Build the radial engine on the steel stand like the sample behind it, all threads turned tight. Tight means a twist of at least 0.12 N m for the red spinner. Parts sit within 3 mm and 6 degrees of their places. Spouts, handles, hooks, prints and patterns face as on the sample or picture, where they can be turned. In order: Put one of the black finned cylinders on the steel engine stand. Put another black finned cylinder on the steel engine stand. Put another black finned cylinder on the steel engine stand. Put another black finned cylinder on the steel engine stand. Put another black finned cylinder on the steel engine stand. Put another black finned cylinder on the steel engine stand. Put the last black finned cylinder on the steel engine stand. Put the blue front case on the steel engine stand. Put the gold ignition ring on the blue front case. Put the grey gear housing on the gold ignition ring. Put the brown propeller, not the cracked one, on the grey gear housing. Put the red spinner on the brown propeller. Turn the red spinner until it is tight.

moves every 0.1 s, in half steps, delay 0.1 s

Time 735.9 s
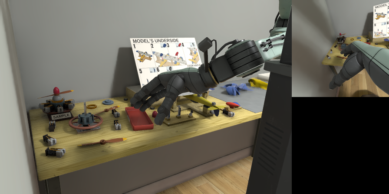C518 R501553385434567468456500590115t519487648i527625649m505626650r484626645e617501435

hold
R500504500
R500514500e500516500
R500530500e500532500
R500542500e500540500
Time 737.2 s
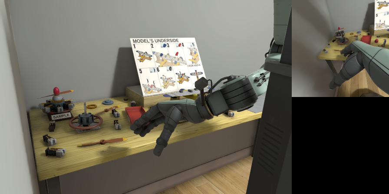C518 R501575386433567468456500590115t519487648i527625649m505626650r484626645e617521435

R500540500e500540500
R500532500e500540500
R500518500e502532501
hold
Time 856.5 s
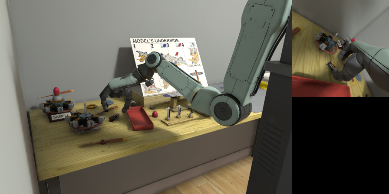C518 R467586472480597510402479505059t519517649i531596650m508596650r486548579e566560411

R499500502488532492500
R499498502488528492500
R499498502490524493500
R499500502496518496500
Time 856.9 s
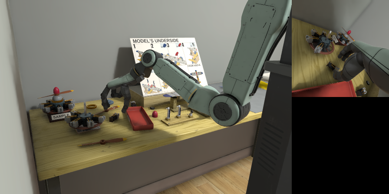C518 R467586473487599506405486526059t519517649i531596650m508595650r486548579e565560410

R499500502497510496500
hold
hold
R501502498500500500500
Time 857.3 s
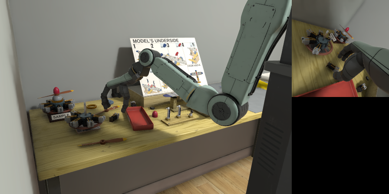C518 R467585473490599504407489535059t519517649i531596650m508596650r486548579e564560411

hold
R500500500
hold
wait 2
Rt500503500i500497500m500497500
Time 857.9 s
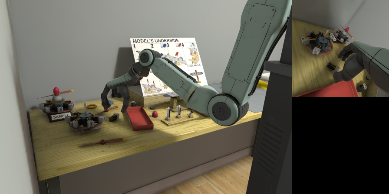C518 R467586473490599504407489535059t519517649i531596650m508596650r486548579e564560411

Rt500506500i500493500m500494500
Rt500509500i500491500m500491500
Rt500511500i500490500m500490500
Rt500510500i500494500m500490500
Rt500503500i500494500m500495500
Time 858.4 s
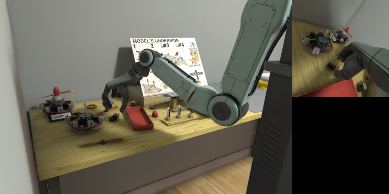C518 R467586473490599504407489535040t519526649i531586650m508586650r486548579e564560411

Rt500503500m500497500
Rt500503499i499497499
Rt500501500i500499500
hold
Rt500499500
